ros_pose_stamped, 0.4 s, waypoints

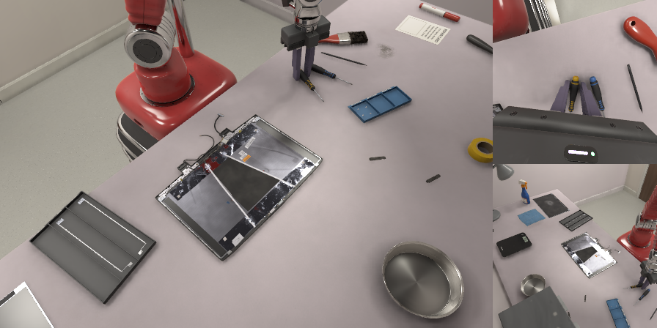R 330 289 12, 0 0 -100, 39 92 0, 27. Camera 798 -412 720, -43 39 -82, 74 67 -6
pose: {position: {x: 0.3297, y: 0.2887, z: 0.0120}, orientation: {x: -0.201, y: -0.980, z: 0.000, w: 0.000}}
gripper: {position: 0.0269}

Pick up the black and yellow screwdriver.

pose: {position: {x: 0.3300, y: 0.2888, z: 0.0129}, orientation: {x: -0.201, y: -0.980, z: 0.005, w: 0.001}}
gripper: {position: 0.0239}
